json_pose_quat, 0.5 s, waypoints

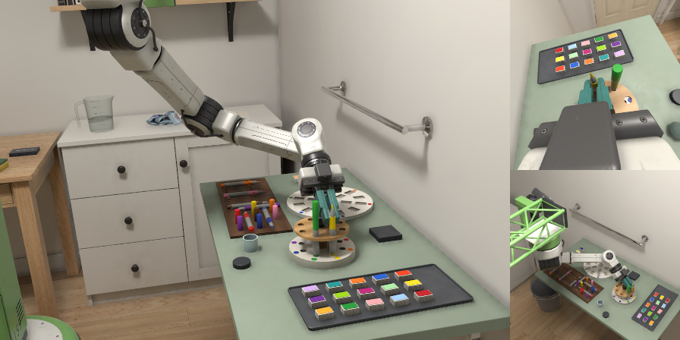R 740 -213 865, -3 -80 -60, -100 4 -1, 11. Base. Camera 402 -1222 1334, 16 93 -32, 98 -19 -5
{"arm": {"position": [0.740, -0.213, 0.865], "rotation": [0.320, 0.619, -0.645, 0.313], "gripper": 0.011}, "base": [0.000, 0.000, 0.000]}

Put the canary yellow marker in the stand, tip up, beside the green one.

{"arm": {"rotation": [0.320, 0.620, -0.645, 0.313], "gripper": 0.026}}
